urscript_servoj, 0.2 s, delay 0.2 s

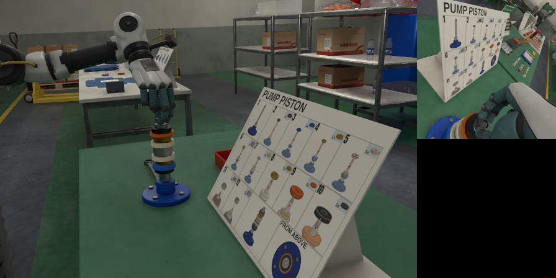R joints 46 14 56 -25 -89 68, 581 -463 1004, 0 0 -100, 18 -98 0, 11, tips 17 34 123, 23 58 124, 6 60 124, -10 40 63, -21 39 57. Torso joints 444. Base. Camera 333 -1316 1209, 38 88 -29, 91 -40 -4
servoj([0.7952, 0.2490, 0.9735, -0.4343, -1.5484, 1.1906])
rq_move(227)
set_thumb([0.017, 0.034, 0.123])
set_index([0.023, 0.058, 0.124])
set_middle([0.006, 0.060, 0.124])
set_ring([-0.010, 0.040, 0.063])
set_little([-0.021, 0.039, 0.057])
set_torso([0.444])
set_base([0.000, 0.000, 0.0000])

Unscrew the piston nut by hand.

servoj([0.5901, 0.4489, 1.3322, 0.1783, -1.3342, 0.3432])
rq_move(255)
set_thumb([0.016, 0.048, 0.119])
set_index([0.022, 0.052, 0.122])
set_middle([0.006, 0.053, 0.121])
set_ring([-0.010, 0.040, 0.058])
set_little([-0.021, 0.039, 0.054])
set_base([0.000, 0.000, 0.0001])
